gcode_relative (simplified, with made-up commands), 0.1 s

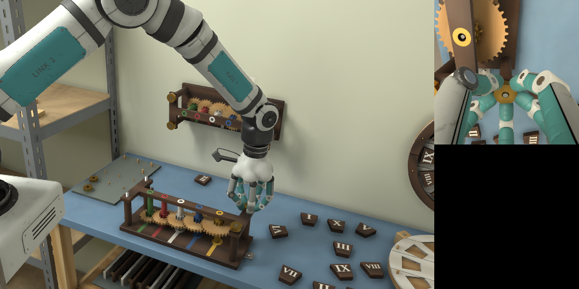R 429 -462 124, 0 0 -100, 39 -92 0, 21, tips 0 -20 146, 17 -4 146, 10 14 145, -11 14 146, -20 -5 146. Base. Camera -421 -463 688, 90 10 -43, 14 -99 6

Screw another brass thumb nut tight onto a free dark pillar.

G91 G1 X0.0 Y0.0 Z0.0 A0.0 B0.0 C-7.5 S6.1
